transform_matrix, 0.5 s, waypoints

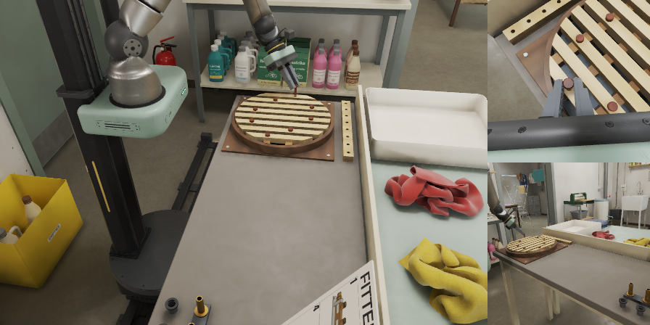R 489 228 85, 52 -37 -77, -55 -83 3, 13. Base. Camera 545 -972 703, -15 77 -62, 98 17 -2
matrix: 0.650 -0.553 0.522 0.489 -0.411 -0.833 -0.372 0.228 0.640 0.027 -0.768 0.085; gripper: 0.013
base: 0.000 0.000 0.000

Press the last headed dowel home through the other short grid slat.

matrix: 0.659 -0.553 0.510 0.490 -0.404 -0.832 -0.380 0.227 0.634 0.044 -0.772 0.066; gripper: 0.000
